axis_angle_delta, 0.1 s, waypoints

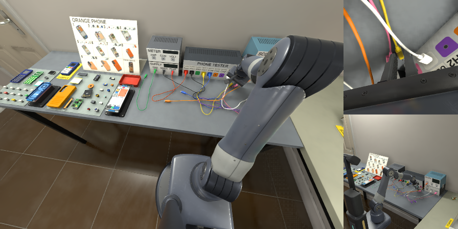R 618 -145 846, 45 -10 -89, 57 80 20, 17. Base. Camera 10 162 1355, 53 7 -84, 13 -99 0

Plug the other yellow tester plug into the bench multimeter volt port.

position: 0.1 0.1 -0.7
base: 0.0 0.0 0.0
